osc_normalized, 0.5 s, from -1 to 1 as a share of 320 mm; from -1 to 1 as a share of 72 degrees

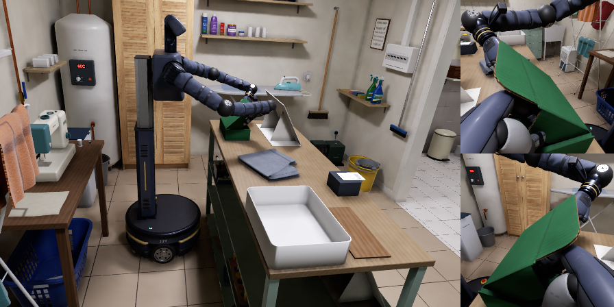R 506 -99 123, -60 8 -80, 1 100 9, 62, tips 16 5 124, 19 80 126, 5 83 126, -12 81 122, -28 82 110. L 501 115 122, -60 -10 -79, -5 99 -9, 0, tips 14 -39 123, 20 -51 125, 4 -52 126, -13 -47 122, -28 -49 110. Base. Camera 55 -2080 769, 17 90 -40, 98 -16 7

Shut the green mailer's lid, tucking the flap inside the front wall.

[0.000, 0.000, 0.000, 0.000, 0.000, 0.000, -1.00, -0.003, -0.032, -0.004, 0.006, 0.056, -0.005, -0.002, 0.043, -0.003, 0.000, 0.056, -0.003, -0.002, 0.044, -0.019, 0.000, 0.000, 0.000, 0.000, 0.000, 0.000, 1.00, 0.006, 0.000, 0.000, 0.000, 0.000, 0.000, 0.000, 0.000, 0.000, 0.000, 0.000, 0.000, 0.000, 0.000, 0.000, 0.000, 0.000, 0.000]
